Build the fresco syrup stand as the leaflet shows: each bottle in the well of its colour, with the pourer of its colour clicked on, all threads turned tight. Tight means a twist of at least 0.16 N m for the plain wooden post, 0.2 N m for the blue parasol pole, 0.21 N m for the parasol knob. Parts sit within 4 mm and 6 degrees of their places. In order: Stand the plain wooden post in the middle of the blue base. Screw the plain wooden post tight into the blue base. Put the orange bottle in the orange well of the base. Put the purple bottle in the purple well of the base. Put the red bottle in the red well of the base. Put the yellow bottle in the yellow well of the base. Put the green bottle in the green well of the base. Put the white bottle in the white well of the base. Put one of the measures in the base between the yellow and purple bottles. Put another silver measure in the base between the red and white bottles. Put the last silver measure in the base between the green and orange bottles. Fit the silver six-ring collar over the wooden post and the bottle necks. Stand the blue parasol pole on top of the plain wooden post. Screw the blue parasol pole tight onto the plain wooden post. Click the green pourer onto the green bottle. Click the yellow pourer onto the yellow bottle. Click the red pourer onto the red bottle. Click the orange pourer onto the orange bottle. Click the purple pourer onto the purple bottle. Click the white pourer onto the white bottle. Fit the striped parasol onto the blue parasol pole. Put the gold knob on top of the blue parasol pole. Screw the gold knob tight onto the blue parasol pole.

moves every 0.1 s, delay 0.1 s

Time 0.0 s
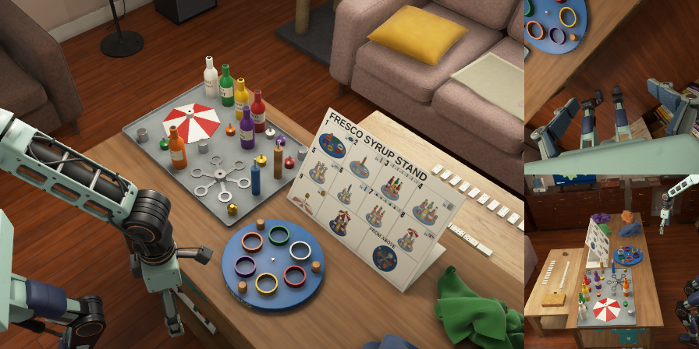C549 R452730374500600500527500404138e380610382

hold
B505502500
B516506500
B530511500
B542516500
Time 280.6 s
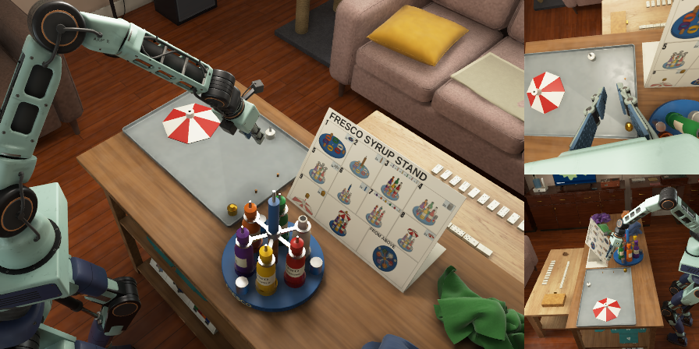C549 R490743504525590537582500443026e404627457

R506518550499507500500
R506519548500506500500
R507523547500506500500
R509526544500505500500
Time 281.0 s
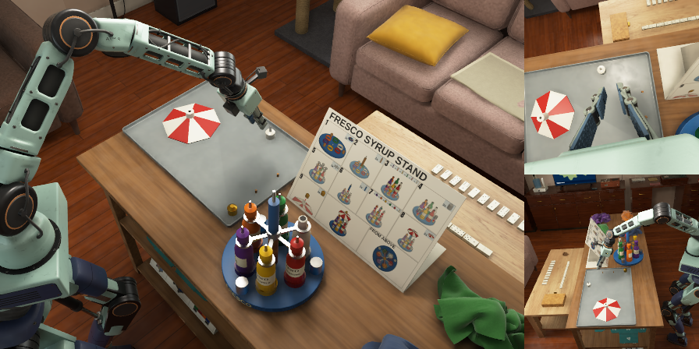C549 R492751526528590533577500436026e402642472

R510529539500504500500e507546522
R510529530501503500500e509542516
R509526520501502500500
R508520511
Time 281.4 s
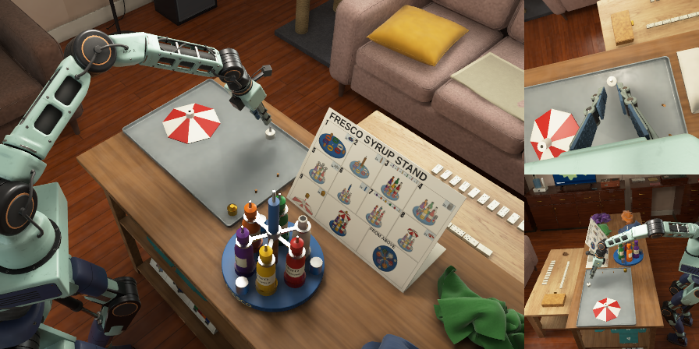C549 R495764542529591530573500431026e404662482

R506511504
hold
hold
hold
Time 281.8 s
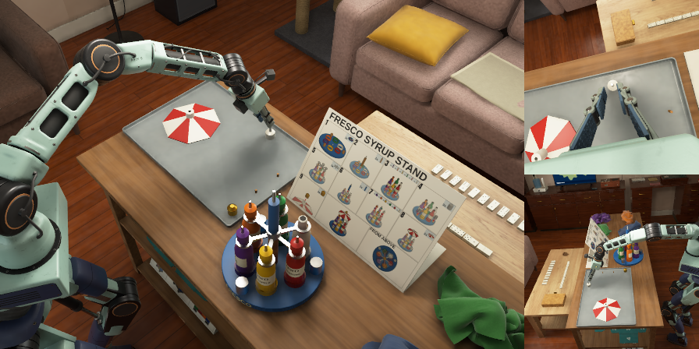C549 R497768544529591531572500431026e407668483

R500500500
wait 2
R503510503
R506520505
R507523506
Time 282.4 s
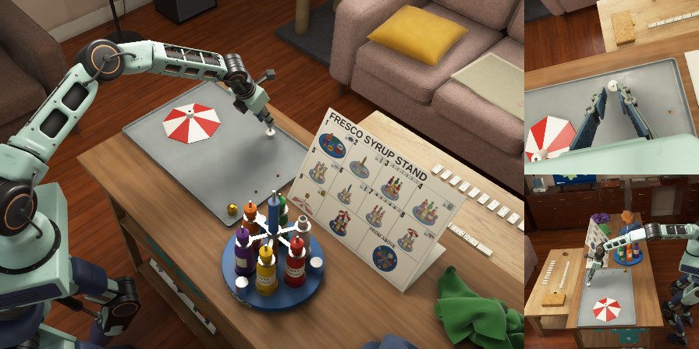C549 R498769545529591531572500431026e408669483

R507518506
R505513505
R503510503
R501505501
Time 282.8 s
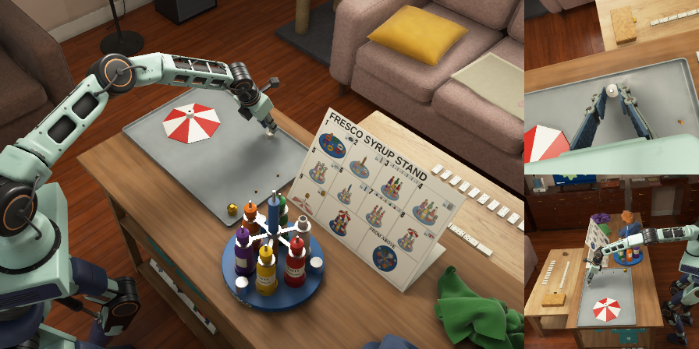C549 R500778547529591530572500431026e412678483

hold
hold
R500500501500500500474
hold
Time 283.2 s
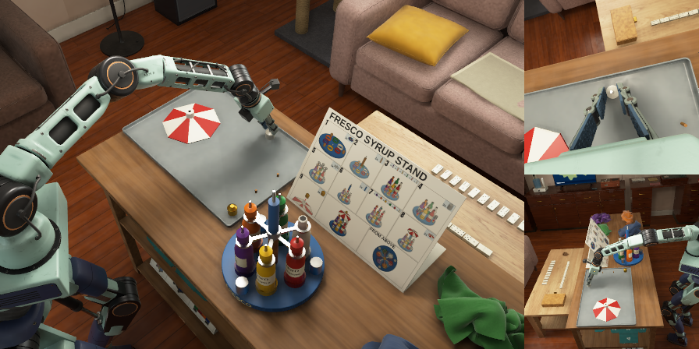C549 R501779547529591531572500431025e412679483

hold
hold
hold
hold
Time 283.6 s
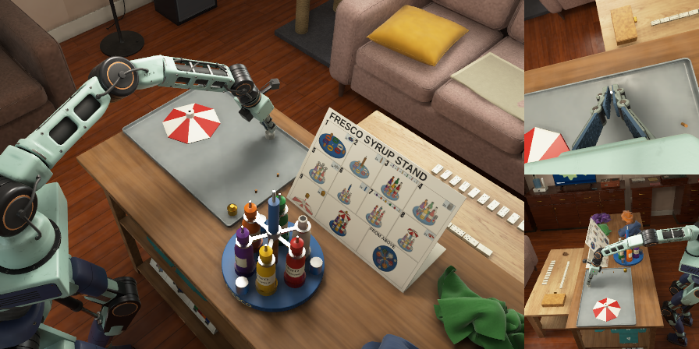C549 R501779548529591531572500431006e412680483

hold
hold
R499489498
R497476496
R492463490e485465499
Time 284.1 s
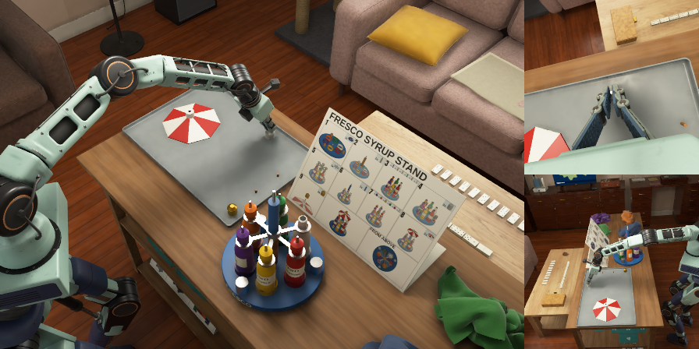C549 R500778547529591531572500431006e412678483

R488459481e481457497
R490458471500498500500e484452491
R495462462499496500500
R501467457499495501500
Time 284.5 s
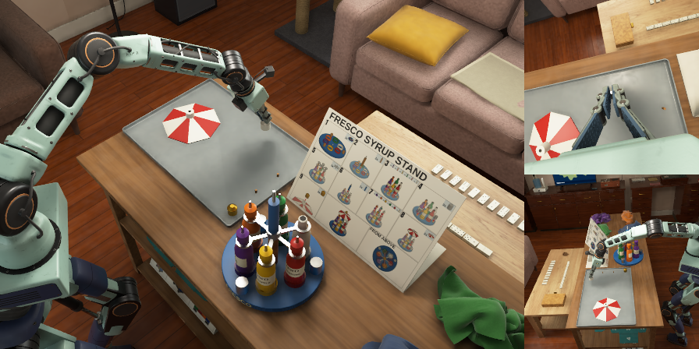C549 R496760540529590532573500432006e405660481

R504471454499494501500
R507475452499493501500
R510477450500493500500e509472473
R511480450500493500500
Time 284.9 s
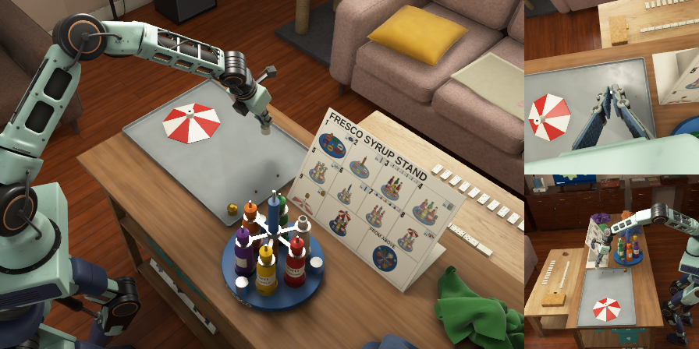C549 R499746517526590534580500440006e408639467

R511481450499493500500
R512482451499493501500
R513483450500493501500
R514484448500493500500e514490475
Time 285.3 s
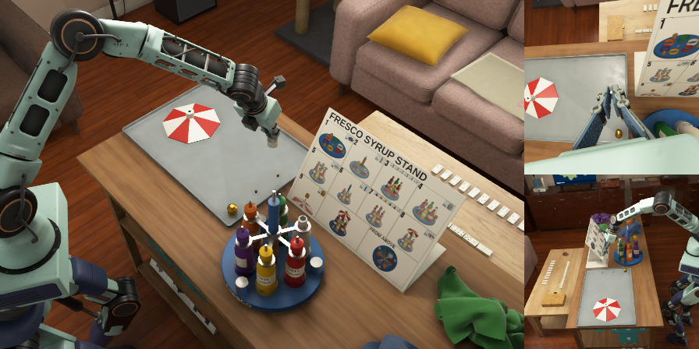C549 R503739498522590536585500447006e412633458

R514484449500492500500e513493478
R514485451499492500500
R514486450499493500500
R514486449500493500500
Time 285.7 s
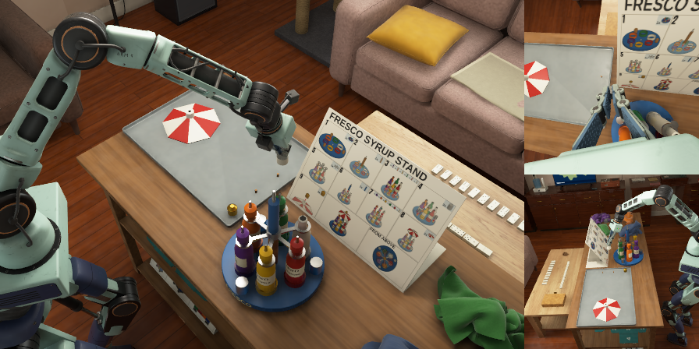C549 R509731476518590539591500458006e418629447

R514488449500492500500
R514491448500492500500e519505478
R513494449500493500500
R513499454499493500500
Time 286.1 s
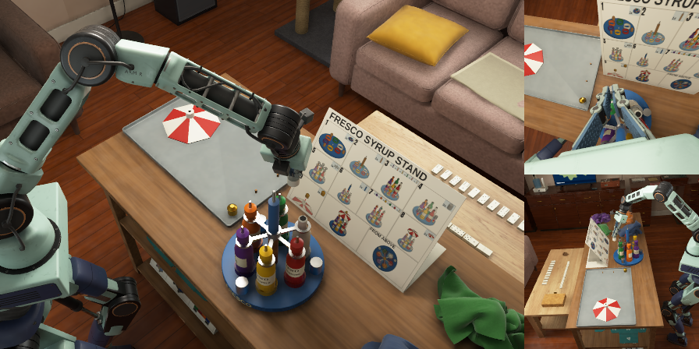C549 R516726453513590541595500469006e426629436

R511506459499494500500
R508513473500496500500
R504516487
R501510496
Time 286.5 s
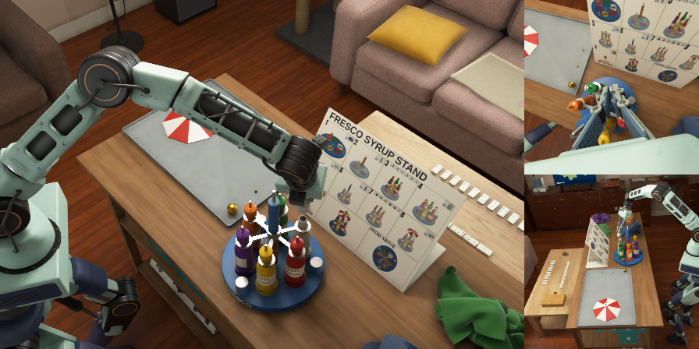C549 R520728436509590542597501478006e434634427

R500504499
hold
hold
hold
R499502500
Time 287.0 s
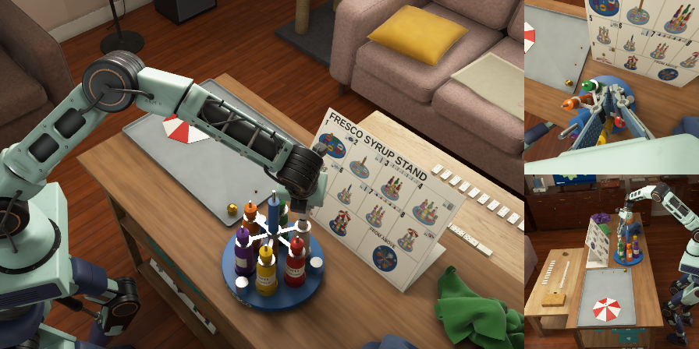C549 R521731435509591541597500477006e435635427

R499505500
R499508500
R500510500
R501509500
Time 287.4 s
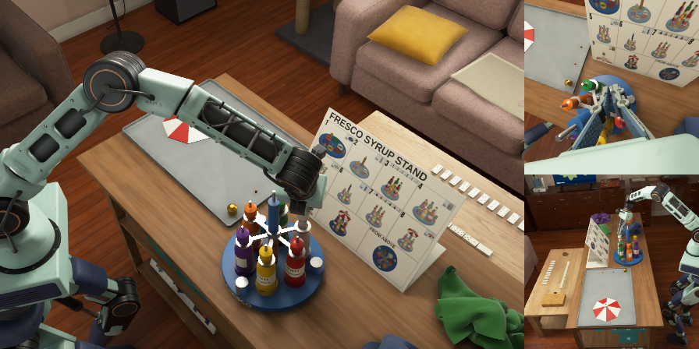C549 R520734435509590542597500477006e436636427

R500507500e502505504
R500508500
R500509500
R500507499
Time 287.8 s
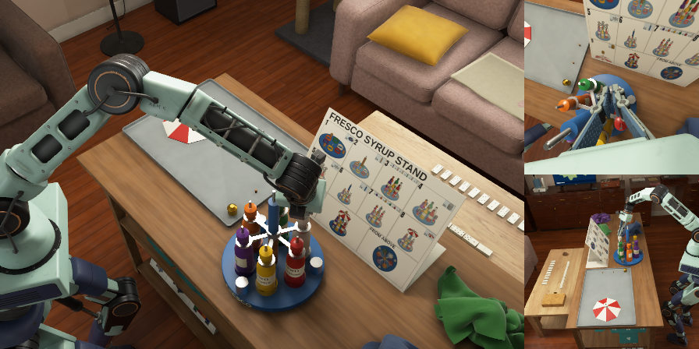C549 R520737435509590542597500478006e437637428

R500505500
hold
hold
R500507501
R500511502
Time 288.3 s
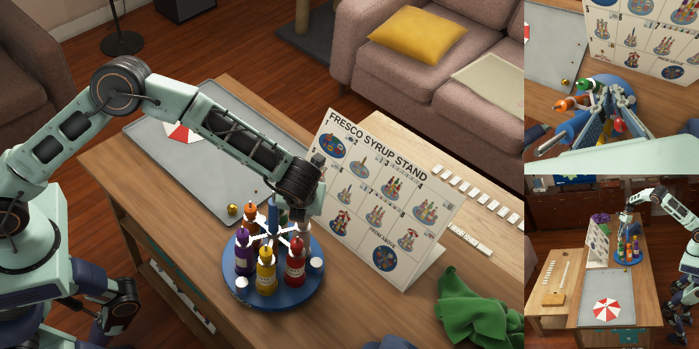C549 R521739435510590542597500477006e438638428

R500515503
R500518503
R500520503
R500522503
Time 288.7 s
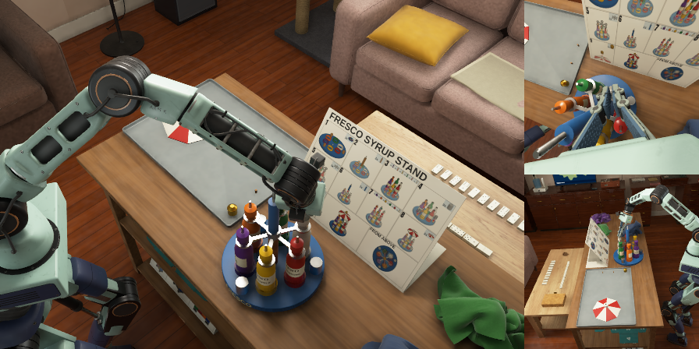C549 R521739435511590542597499477006e438638427

R499523503
R499521502
R498515501
R498509499
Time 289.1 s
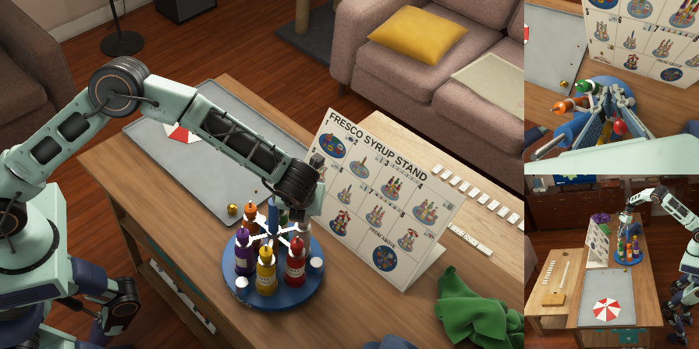C549 R521739435511590543597499477006e438638427

R498502499
R499497499
R499496500
R500496500
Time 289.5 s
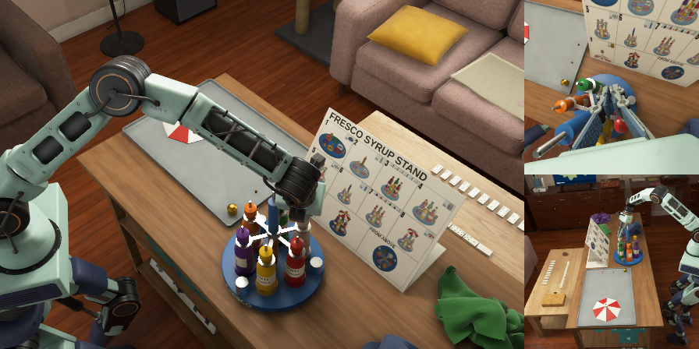C549 R521739435510590542597500477006e437638427

hold
hold
hold
R500503500
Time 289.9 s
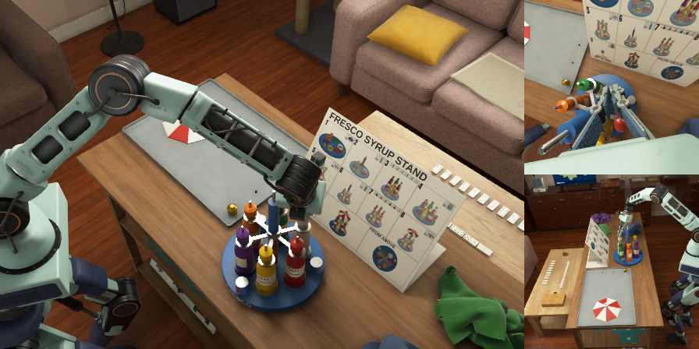C549 R521738435510590542597500477006e437637427

R500505500500500500520
R500504500
hold
hold
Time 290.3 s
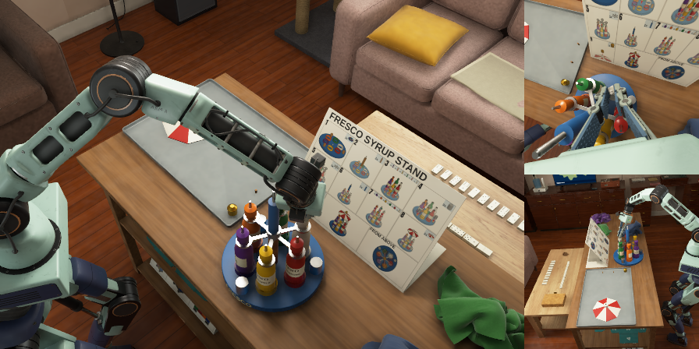C549 R521739435510590542597500478019e437638427

hold
hold
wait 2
R500489500
R499478501
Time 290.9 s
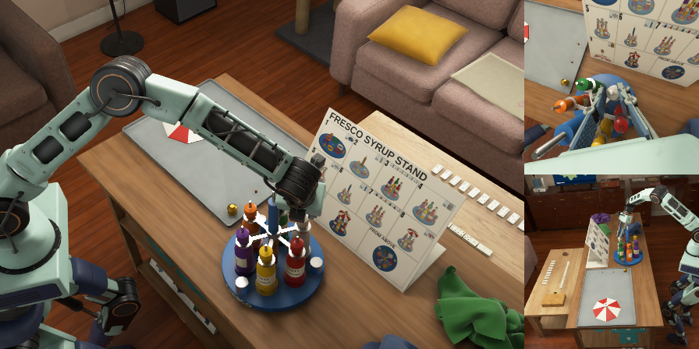C549 R520739435509590542597500477026e437638427

R494473508e487487507
R487476518
R480489531499500500500
R474503539
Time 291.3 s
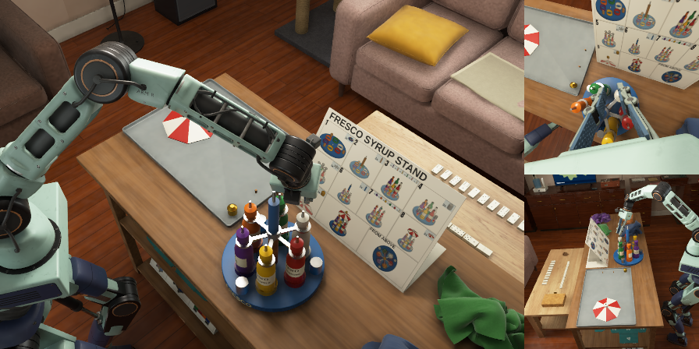C549 R517728440510591541597500477026e432632429

R471512543499500501500
R471513542499501501500e479492520
R471514543e479493521
R471513543499501500500e480494518
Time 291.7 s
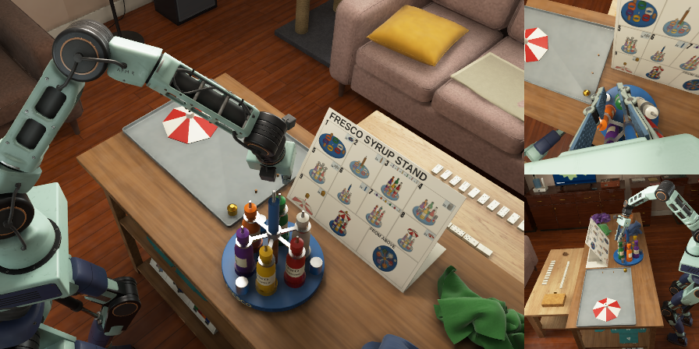C549 R504733459510591540597500476026e422626437

R472513542e481496516
R472513542499500501519e482497516
R471513543e483499517
R471514543e483499517
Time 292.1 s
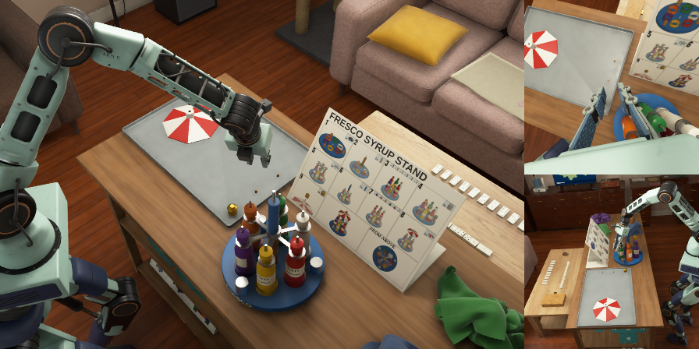C549 R491739477510592538597500476033e413624445

R471513542499501500500
R471513543
R471513544
R471514543499501501500
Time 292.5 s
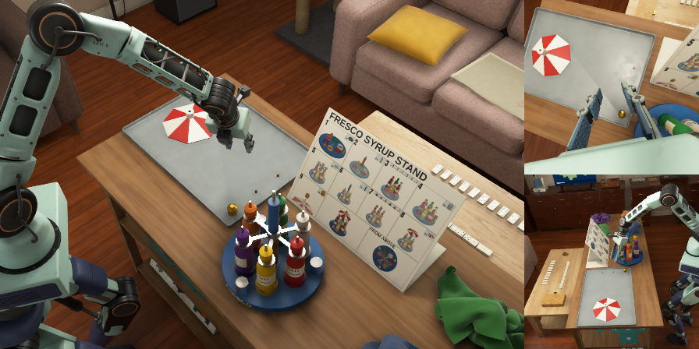C549 R478744496510592537597499475045e406624452

R471514542e483508521
R470513543e482510522
R472513542500500500500
R472512542500501500500
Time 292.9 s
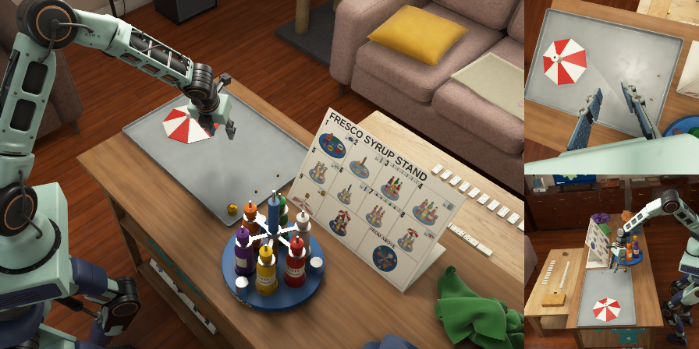C549 R463751517510593536596500474045e396629463

R471513542499501500500
R471512542
R472513542e480518523
R472513542500501501500
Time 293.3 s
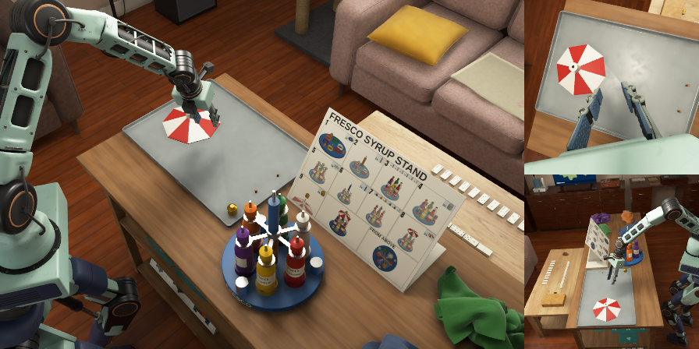C549 R450757536510593534596500473045e388636473

R472513541499501501500
R473512539
R476511534
R481508528
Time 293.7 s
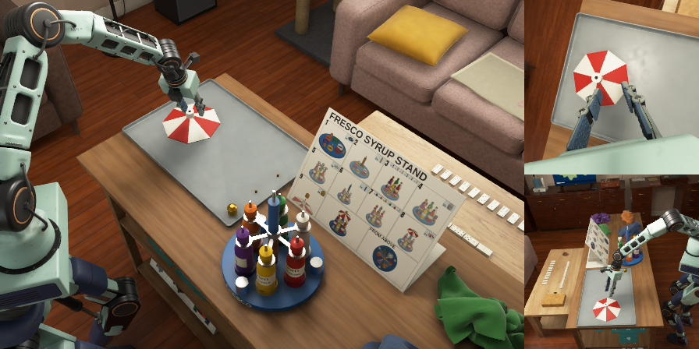C549 R440762551510594533596500472045e381643480

R486506520500500500500
R491504512
R497501506
R499500502
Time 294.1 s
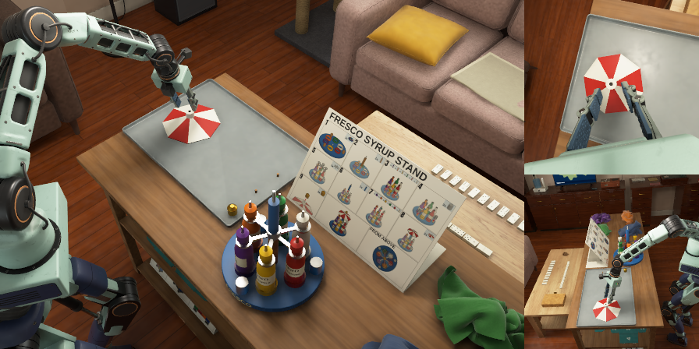C549 R434764559510594533596500471045e377649484

hold
hold
hold
R502511504e500510505
R502521508
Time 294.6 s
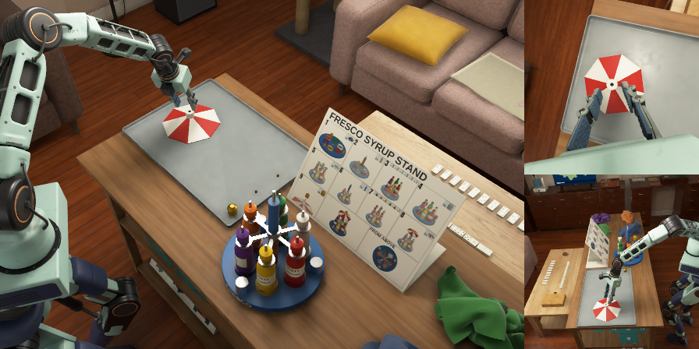C549 R434764559510594533596500472045e377649484

R502524509
R502519507
R501514505
R501511504
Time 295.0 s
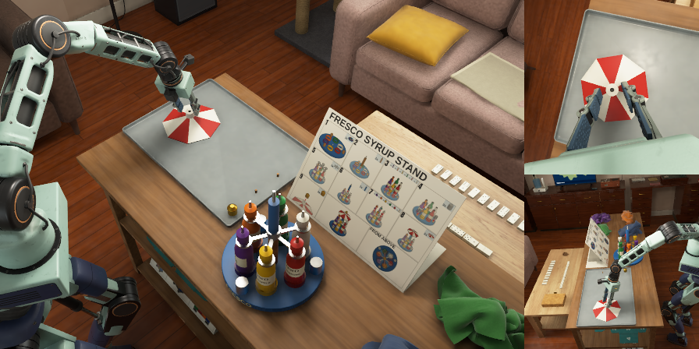C549 R435773562510594533596500472045e379657487

R501505502
hold
hold
R500500500500500500460
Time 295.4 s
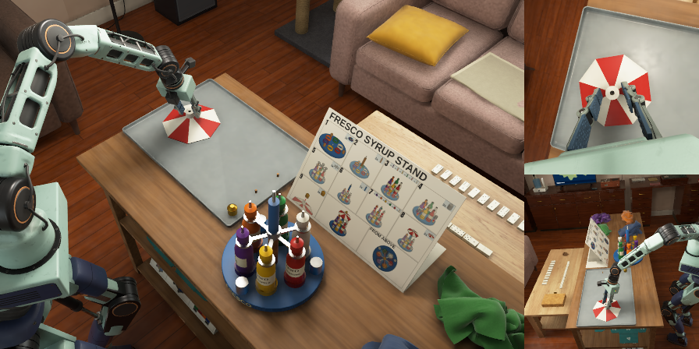C549 R435776563510594533596500472045e380659488

R500500500500500500460
R500500500500500500460
R500500500500500500461
hold
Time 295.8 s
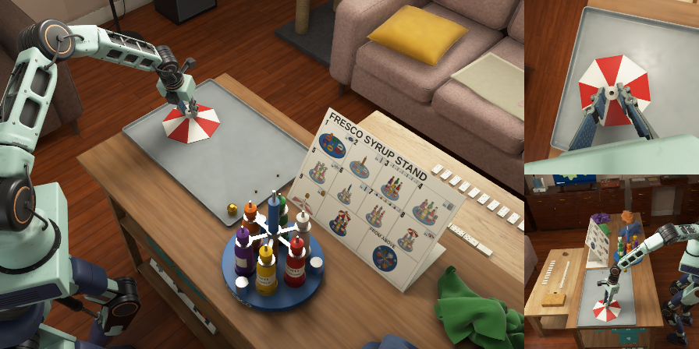C549 R435776563510594533596500472026e380659488

hold
hold
hold
R499489498
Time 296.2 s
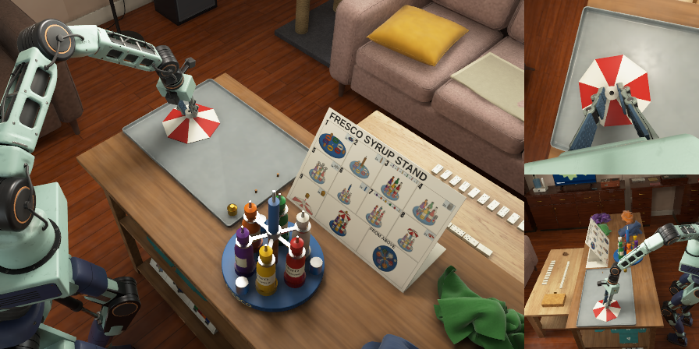C549 R435776563510594533596500472026e380659488

R498476495
R495463488e487472488
R493456481500501500500
R492453476500502500500
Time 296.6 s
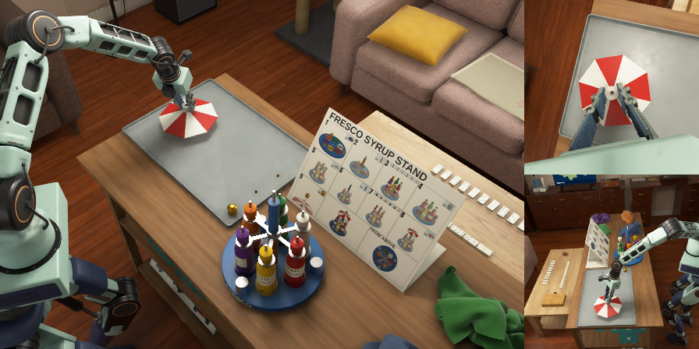C549 R434765560510594533596500472026e377652485

R496453471499503500500
R500455468499504500500
R503457465499505501500e487467473
R508459463499507501500e488471473
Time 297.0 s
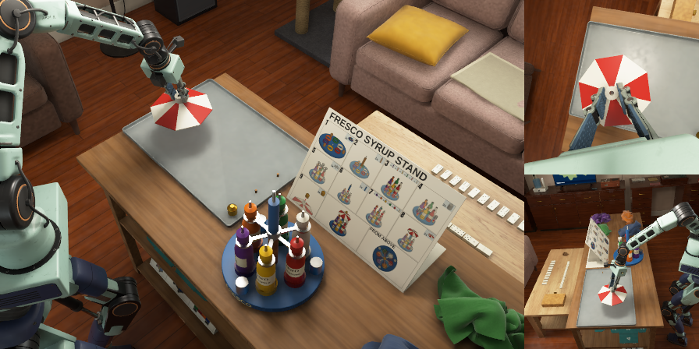C549 R433745547512594533594500467026e371634474

R511463462499509500500e491474473
R515466459500511500500e492476473
R518468458500511500500
R521471458499511500500
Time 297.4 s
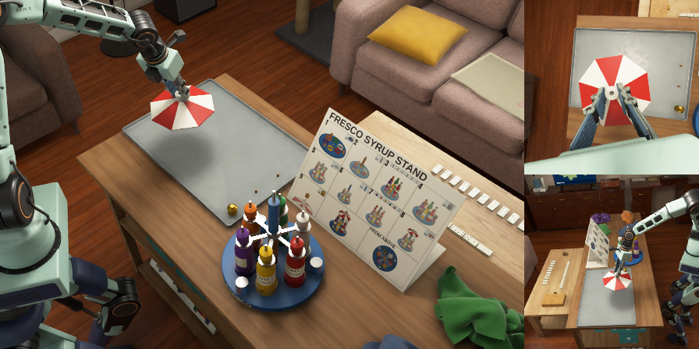C549 R438729530516594531589500454026e367622461

R524474457499513500500
R525477457499514500500
R527478456499514500500e499490483
R528479456500514500500e500492486
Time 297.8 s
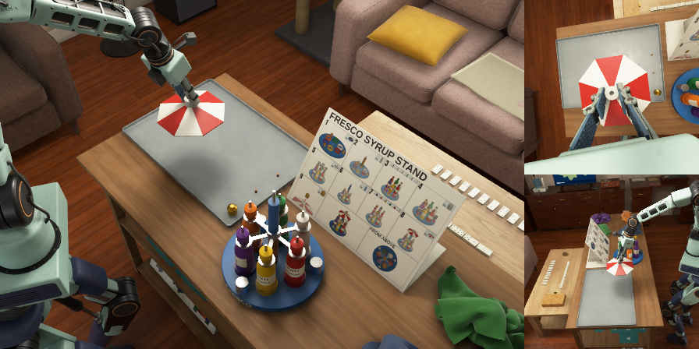C549 R450716509522594527577500436026e367613449

R529481456500514500500e501493488
R529481456499515500500
R529482456499515500500
R529481456500514499500
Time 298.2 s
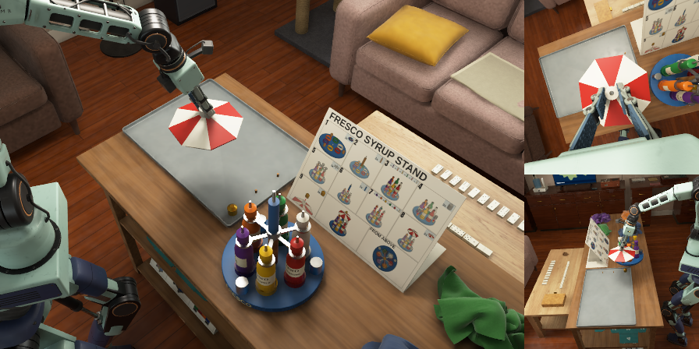C549 R461709492526594522563500422026e368611445

R529481457500514500500e505499496
R529482457499515500500
R529482457499515500500
R529482456500514500500
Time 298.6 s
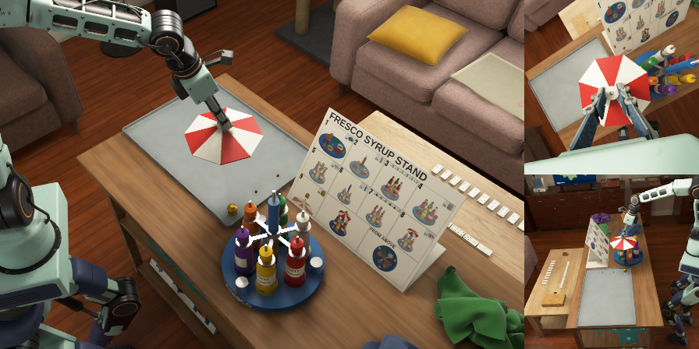C549 R476700471531594515542500409026e372610442

R529482456500514499500
R529483455499515499500e514504507
R528485456499515500500e518506509
R530487456500515500500e522506507
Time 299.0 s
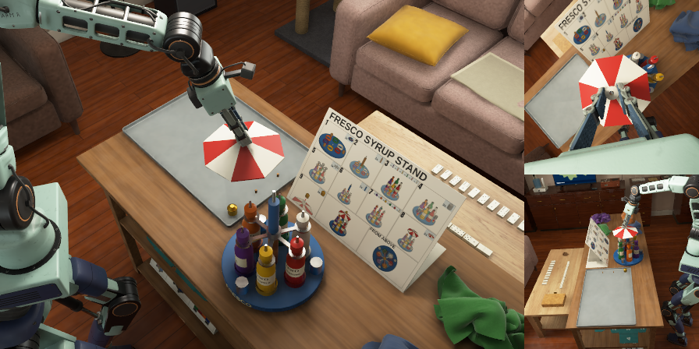C549 R487693453533594508524500403026e376610443

R529491456500514499500e525507506
R527497459500513499500
R523503465500512499500
R516510476499508499500
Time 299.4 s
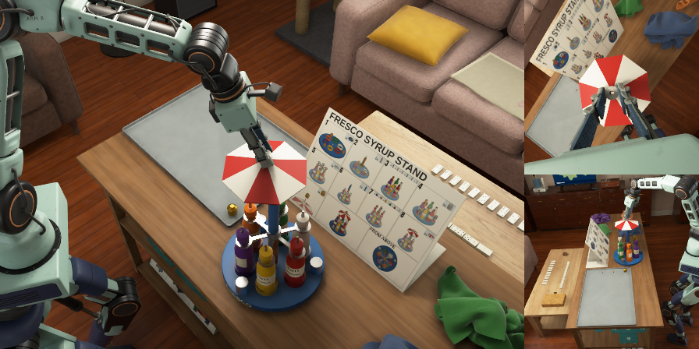C549 R499691435534594501503501400026e387613445

R508515488499504499500
R502518496
R500518499
R500516500
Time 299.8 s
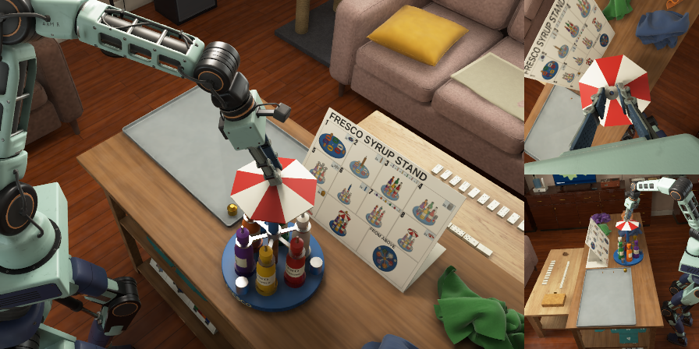C549 R503699430535594499497500400026e394616447

R500513500
R499507500
hold
hold
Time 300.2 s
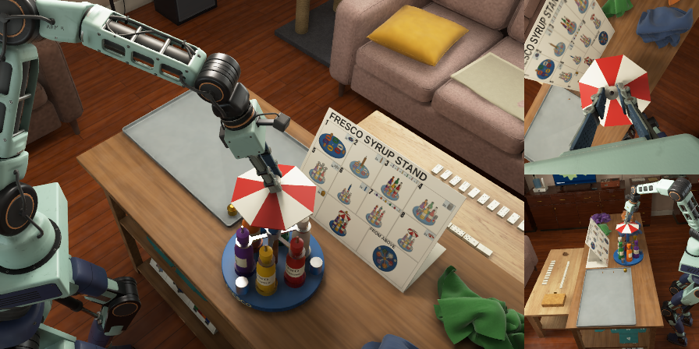C549 R503702430535594499497500400026e394616447

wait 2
R501501500
R501504500
R501505500e503503504
R500506500
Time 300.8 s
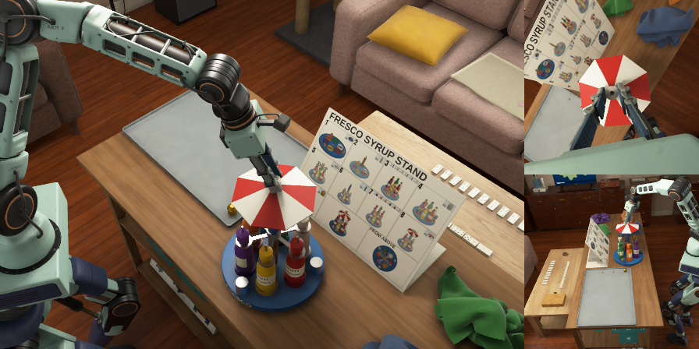C549 R503703430535594499497500400026e395617447

R499505500
R500505500
R500505500
R500505500
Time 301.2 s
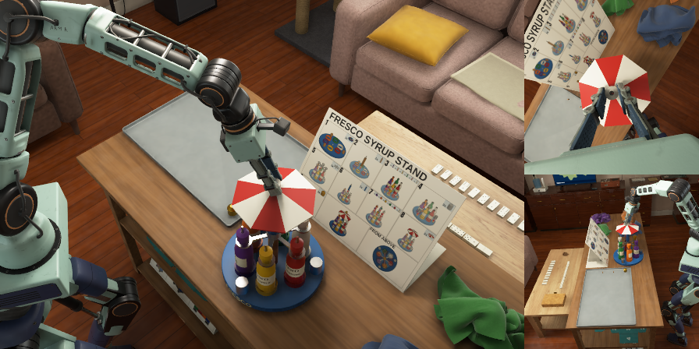C549 R503706430535594499497500400026e395618449

R500503500
hold
hold
hold
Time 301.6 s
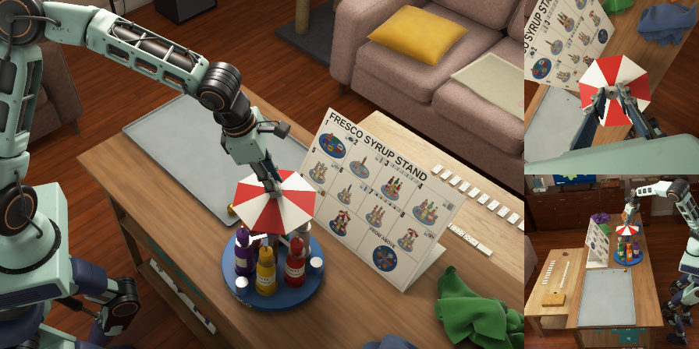C549 R503707430535594499497500400026e396618449

R499505500
R499510500
R500515500
R500516500
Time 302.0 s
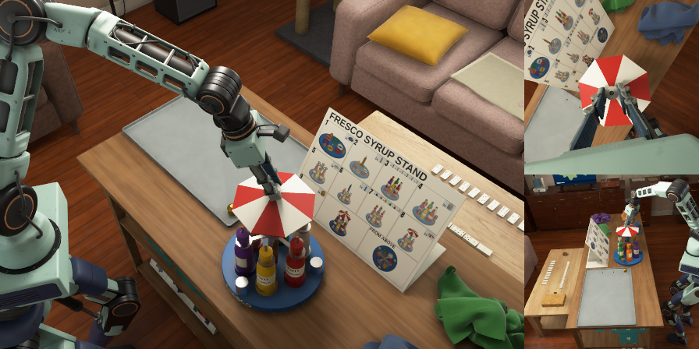C549 R503710430535594499497500400026e396618449

R500513500
R500507500
hold
hold
